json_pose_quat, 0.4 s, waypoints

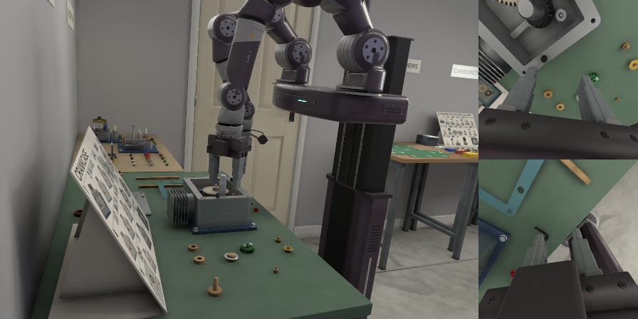R 228 -188 79, -1 0 -100, -68 -74 0, 38. L 392 137 145, 0 -1 -100, -68 73 0, 58. Base. Camera 699 1017 426, -35 -91 -23, -94 34 8
{"right": {"position": [0.228, -0.188, 0.079], "rotation": [0.000, -0.932, 0.364, 0.004], "gripper": 0.038}, "left": {"position": [0.392, 0.137, 0.145], "rotation": [0.002, 0.367, -0.930, 0.003], "gripper": 0.058}, "base": [0.000, 0.000, 0.000]}

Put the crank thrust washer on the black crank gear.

{"left": {"position": [0.413, 0.273, 0.057], "rotation": [-0.001, 0.264, -0.964, -0.001]}}
